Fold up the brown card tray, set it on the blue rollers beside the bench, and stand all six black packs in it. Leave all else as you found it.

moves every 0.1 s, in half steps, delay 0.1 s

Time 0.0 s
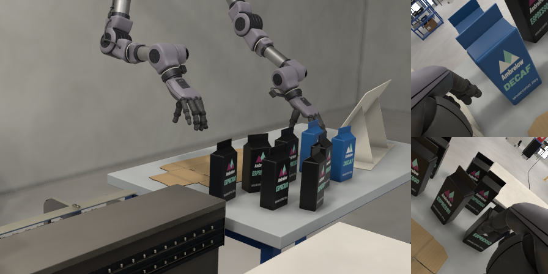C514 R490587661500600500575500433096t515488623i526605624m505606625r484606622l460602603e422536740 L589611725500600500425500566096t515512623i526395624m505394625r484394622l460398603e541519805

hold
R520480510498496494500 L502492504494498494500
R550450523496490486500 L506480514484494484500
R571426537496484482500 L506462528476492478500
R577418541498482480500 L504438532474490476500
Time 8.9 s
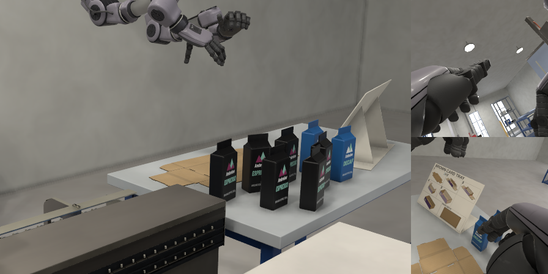C514 R500543701514590541599491487096t515488623i526605624m505606625r484606622l460602603e413508740 L523526718513551415481586548000t565404580i524419605m505416611r486421606l467432591e453529825

L514530514548504527500
L520526522548496527500
L524522528544488527500
L526516534542482525500
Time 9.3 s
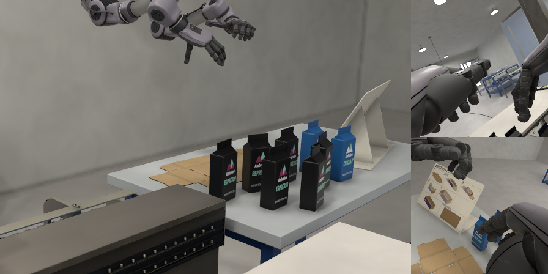C514 R500543701514590541599491487096t515488623i526605624m505606625r484606622l460602603e413508740 L524533721498575434472563572000t565404580i524419605m505416611r486421606l467432591e458524819

L527512536540478521500
L524506534534476517500
L522502532528476516500
L520498528522476514500
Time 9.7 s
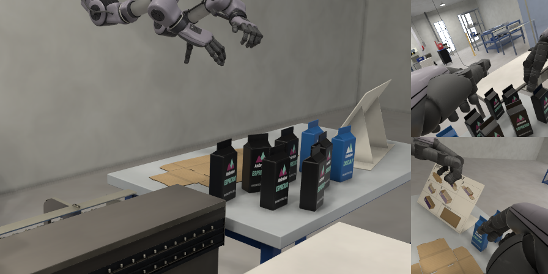C514 R500543701514590541599491487096t515488623i526605624m505606625r484606622l460602603e413508740 L530537729490591459450531581000t565404580i524419605m505416611r486421606l467432591e461521815

L518496524518480510500
L510498518514486506500
L508500512508492502500
L504500504504496502500
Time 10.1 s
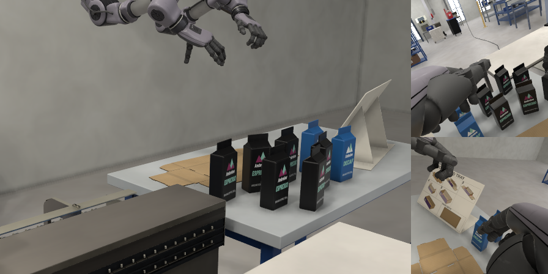C514 R500543701514590541599491487096t515488623i526605624m505606625r484606622l460602603e413508740 L533536735488595470437516576000t565404580i524419605m505416611r486421606l467432591e462518813

hold
hold
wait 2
R500502500 L500502500
R500510500e500510500 L500510500e498510500
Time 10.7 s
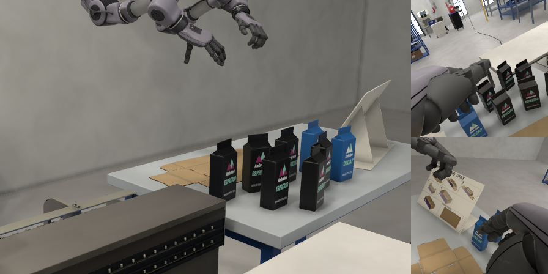C514 R500543701514590541599491487096t515488623i526605624m505606625r484606622l460602603e413508740 L534536736487595472435514575000t565404580i524419605m505416611r486421606l467432591e463518813

R500520500e500520500 L500520500e498520500
R500530500e500530500 L498530500e498532500
R500534500e500536500 L500534500e500538500
R500544500e500544500 L500544500e500544500
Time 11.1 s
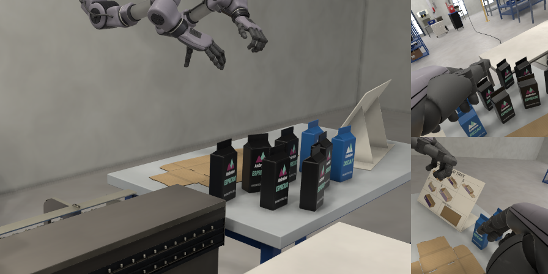C514 R500547701514590541599491487096t515488623i526605624m505606625r484606622l460602603e413512740 L534540736487595472436514575000t565404580i524419605m505416611r486421606l467432591e463522813

R500552500e500546500 L500550500e498546502
R500556500e498546500 L500556500e498548502
R500550500e500546500 L500550500e498546502
R500546500e500544500 L500546500e498544500
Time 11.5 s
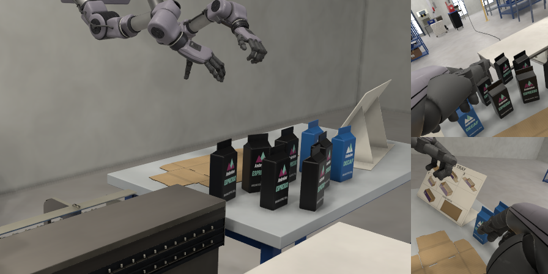C514 R500557701514590541599491487096t515488623i526605624m505606625r484606622l460602603e413521740 L534551736487595472436514575000t565404580i524419605m505416611r486421606l467432591e462531813

R500544500e500544500 L500544500e498544500
R500542500e500544500 L500542500e500544500
R500540500e500544500 L500540500e500544500
R500542500e500544500 L500542500e500544500
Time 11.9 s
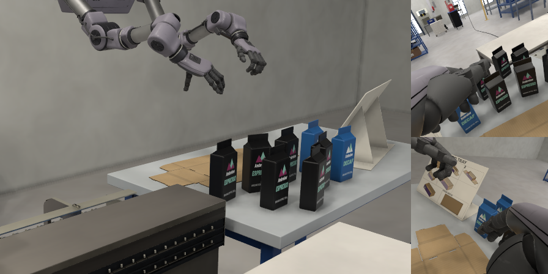C514 R500566701514590541599491487096t515488623i526605624m505606625r484606622l460602603e413530740 L534559736487595472436514575000t565404580i524419605m505416611r486421606l467432591e462541813

R500544500e500544500 L500546500e498544500
R500546500e500546500 L500546500e500544500
R500544500e500544500 L500544500e500544500
R500540500e500542500 L500540500e500542500
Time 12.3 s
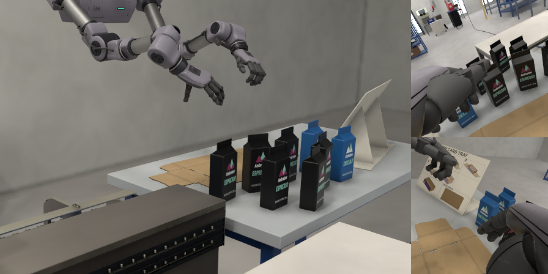C514 R500576701514590541599491487096t515488623i526605624m505606625r484606622l460602603e413540740 L534570736487595472436514575000t565404580i524419605m505416611r486421606l467432591e462550813

R500544500e500544500 L500544500e500544500
R500546500e500544500 L500546500e500544500
R500544500e500544500 L500544500e500544500
R500540500e500544500 L500540500e500542500
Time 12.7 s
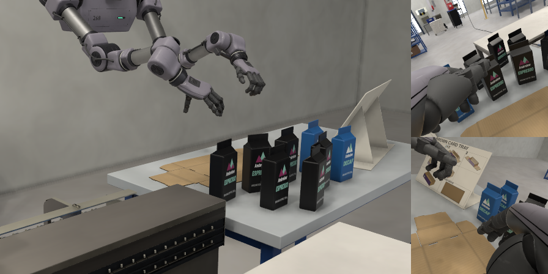C514 R500584701514590541599491487096t515488623i526605624m505606625r484606622l460602603e413549740 L534577736487595472436514575000t565404580i524419605m505416611r486421606l467432591e462559813

R500542500e500544500 L500540500e500544500
R500546500e500544500 L500544500e500544500
R500544500e500544500 L500544500e500544500
R500544500e500544500 L500546500e500544500
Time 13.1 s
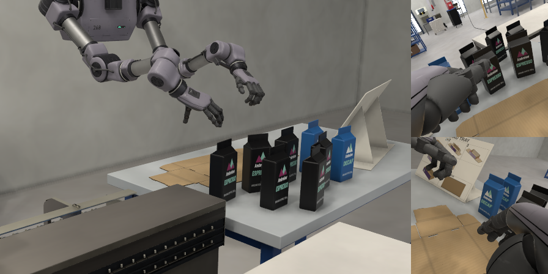C514 R500594701514590541599491487096t515488623i526605624m505606625r484606622l460602603e413558740 L534588736487595472436514575000t565404580i524419605m505416611r486421606l467432591e462568813

R500542500e500544500 L500542500e500542500
R500542500e500544500 L500544500e500544500
R500542500e500544500 L500542500e500544500
R500540500e500544500 L500538500e500542500
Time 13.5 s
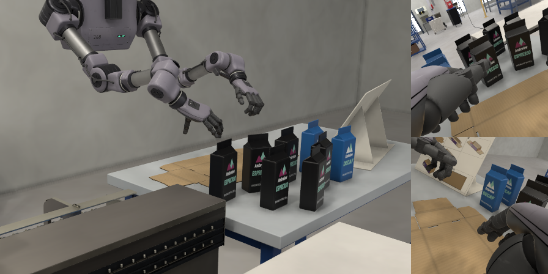C514 R500603701514590541599491487096t515488623i526605624m505606625r484606622l460602603e413567740 L534597736487595472436514575000t565404580i524419605m505416611r486421606l467432591e462577813

R500532500e500542500 L500530500e502540498
R500524500e500534500 L500524500e500532498
R500512500e500516500 L500514500e500516500
hold
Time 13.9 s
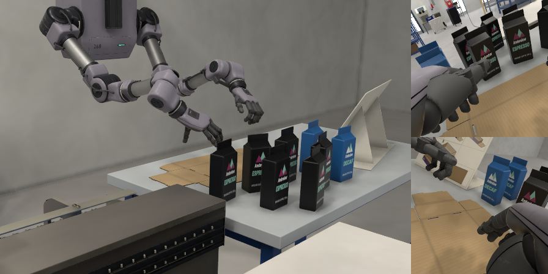C514 R500610701514590541599491487096t515488623i526605624m505606625r484606622l460602603e413576740 L534604736487595472436514575000t565404580i524419605m505416611r486421606l467432591e463586813

hold
hold
hold
hold
R504534508500492500500 L504502494i499508497m500509496r501508496l501506497
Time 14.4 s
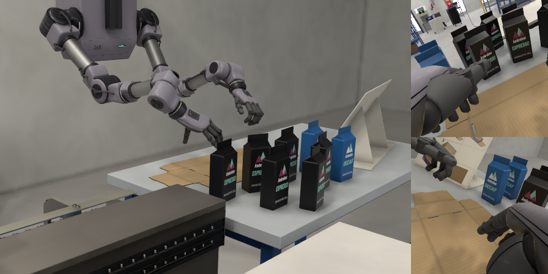C514 R500611701514590541599491487096t515488623i526605624m505606625r484606622l460602603e413576740 L534604736487595472436514575000t565404580i524419605m505416611r486421606l467432591e462586813

R506568516500486500500 L508506490498500498500i499513493m500514492r501514492l502510493
R504584516500488500500 L510506488496500498500i499513493m500514492r501513492l502510493
R502584510500492500500 L510510488i499511492m500512491r501512491l502509492
R500564504 L510508488498500500500i500502498m500503498r500502498l500502498
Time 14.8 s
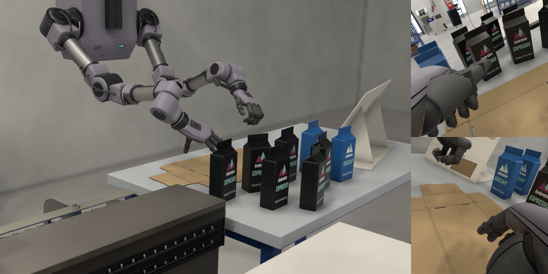C514 R501622703511590542599491494096t515488623i526605624m505606625r484606622l460602603e414574739 L535605734488595471436515575000t565404580i523431598m505429603r487434599l469441584e463585813

R500536498 L510508486496500498500i500502498m500502498r500502498l500501498
R500516498 L510506486t499500500i500502498m500503498r500502498l500501498
R492516504 L508508488498498500500m500503497l500502498
R474514520500500502500 L508508490498498500500t499500500i500503497m500503497r500503497l500501498
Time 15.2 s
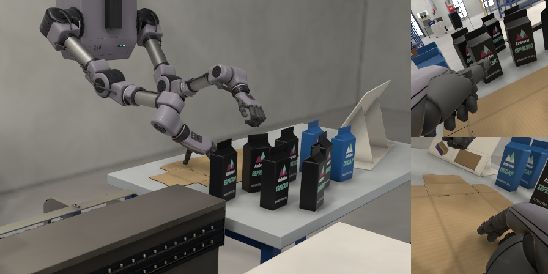C514 R501630703511590542599490496096t517486623i526605624m505606625r484607621l460602603e416570737 L537607731489594469436517575000t564404580i523436594m505435599r487439594l470445580e465584812

R453514539t497502501 L506508490496500498500t501501500i500501499m500500499r500501499l500501500
R439514553502498502500 L504510492
R437516553t497501500 L504510492498500500500
R439516551502498500500r500498501 L508508490496498500500
